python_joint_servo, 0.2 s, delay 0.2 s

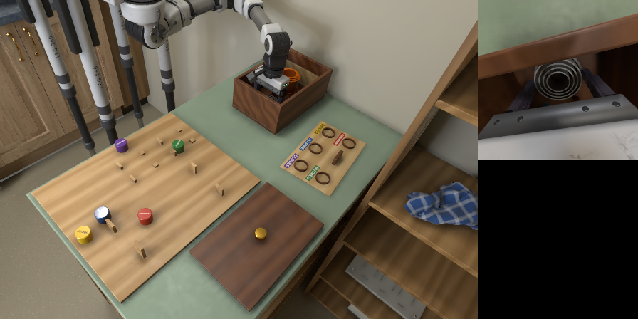R joints -87 93 88 122 86 90 60, 610 183 42, 0 0 -100, -100 8 0, 91. Torso joints 623. Base. Camera 1053 -613 770, -37 54 -76, 78 62 7
arm.servo_j([-1.523, 1.631, 1.544, 2.121, 1.504, 1.562, 1.049])
arm.gripper.move(0.091)
torso.move(0.623)
base.move(0.000, 0.000, 0.000)

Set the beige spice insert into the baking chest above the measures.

arm.servo_j([-1.524, 1.655, 1.503, 2.117, 1.463, 1.584, 1.051])
arm.gripper.move(0.098)
